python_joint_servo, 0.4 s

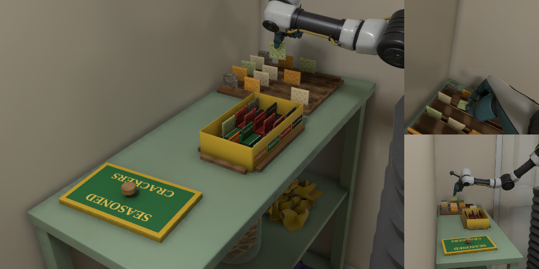R joints 23 40 70 -5 -81 98, 460 -660 126, 29 -14 -95, -25 -97 6, 0, tips 15 38 124, 16 54 126, 7 44 66, -10 41 58, -21 40 53. Torso joints 428. Base. Camera 186 629 589, 33 -80 -50, -93 -35 -5
arm.servo_j([0.401, 0.701, 1.218, -0.085, -1.418, 1.710])
arm.gripper.move(0.000)
arm.move_thumb(0.015, 0.038, 0.124)
arm.move_index(0.016, 0.054, 0.126)
arm.move_middle(0.007, 0.044, 0.066)
arm.move_ring(-0.010, 0.041, 0.058)
arm.move_little(-0.021, 0.040, 0.053)
torso.move(0.428)
base.move(0.000, 0.000, 0.000)

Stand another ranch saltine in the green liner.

arm.servo_j([0.152, 0.770, 1.646, 0.078, -1.495, 1.598])
arm.move_thumb(0.017, 0.049, 0.120)
arm.move_index(0.018, 0.043, 0.121)
arm.move_middle(0.007, 0.045, 0.063)
arm.move_ring(-0.010, 0.042, 0.056)
arm.move_little(-0.021, 0.041, 0.051)
